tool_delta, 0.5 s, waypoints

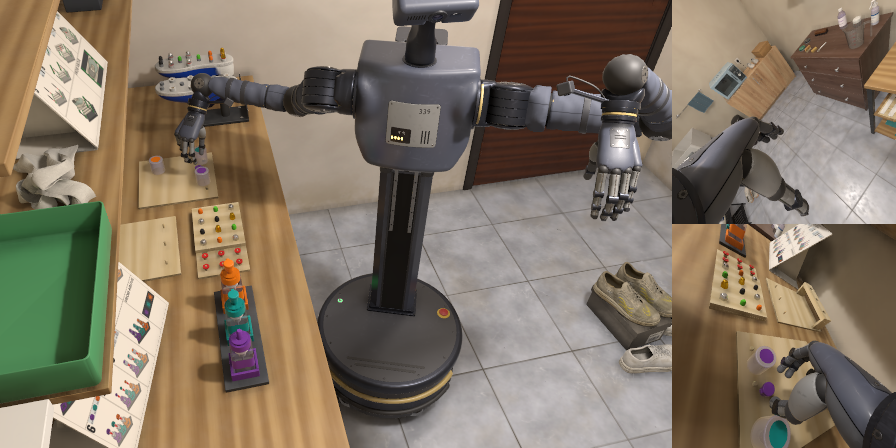R -434 1111 1525, -1 100 -4, -37 -4 -93, 37, tips 14 21 124, 24 72 125, 6 73 125, -10 41 65, -21 40 59. L 498 712 867, 0 100 0, 15 0 99, 96, tips 15 12 123, 21 -106 124, 4 -106 125, -13 -107 122, -28 -104 102. Base. Camera 1184, 1 68 74, 100 -1 0

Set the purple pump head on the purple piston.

R501501538501500500501t500500500i500500500m500500500r500500500l500500500 L500500500 B500500500
